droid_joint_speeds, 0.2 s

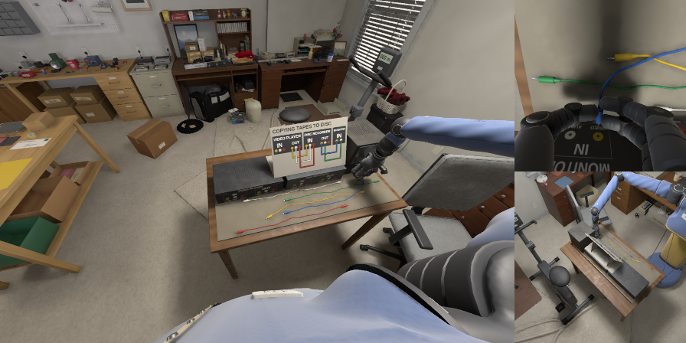R joints 94 80 -120 91 -58 -1 11, 618 -751 45, 10 0 -99, 0 100 0, 2, tips 0 -14 159, 15 8 160, -15 12 162. Torso joints 779. Base. Camera 131 -28 812, 65 -15 -75, -23 -97 -1

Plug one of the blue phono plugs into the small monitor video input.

[-0.02, -0.08, 0.02, -0.09, 0.00, 0.04, 0.01, 1.00, 0.000, 0.000, 0.000, 0.000, 0.000, 0.000, 0.000, 0.000, 0.000, 0.000, 0.000, 0.000, 0.00]
